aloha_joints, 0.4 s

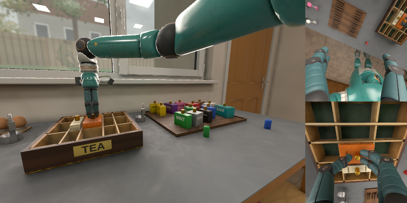R joints 103 51 -71 64 -87 93 55, 618 -210 94, -6 2 -100, -94 33 7, 18, tips 0 -18 145, 12 17 146, -12 17 147. L joints 142 58 -76 75 -62 115 -34, 486 145 415, 0 0 -100, 0 -100 0, 126, tips 0 75 145, 12 -74 147, -12 -74 147. Torso joints 416. Base. Head -46 9. Camera 165 -67 205, 69 -71 -16, -72 -70 0
[2.470, 1.006, -1.319, 1.310, -1.073, 2.008, -0.594, 1.00, 0.000, 0.075, 0.145, 0.012, -0.074, 0.147, -0.012, -0.074, 0.147, 1.798, 0.889, -1.237, 1.115, -1.512, 1.623, 0.963, 0.14, 0.000, -0.018, 0.145, 0.012, 0.017, 0.146, -0.012, 0.017, 0.147, 0.416, 0.000, 0.000, 0.000, -0.801, 0.161]

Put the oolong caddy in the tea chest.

[2.471, 1.005, -1.319, 1.309, -1.073, 2.008, -0.593, 1.00, 0.000, 0.075, 0.145, 0.012, -0.074, 0.147, -0.012, -0.074, 0.147, 1.820, 1.022, -1.205, 1.234, -1.472, 1.687, 0.969, 0.14, 0.000, -0.018, 0.145, 0.012, 0.017, 0.146, -0.012, 0.017, 0.147, 0.417, 0.000, 0.000, 0.000, -0.801, 0.161]
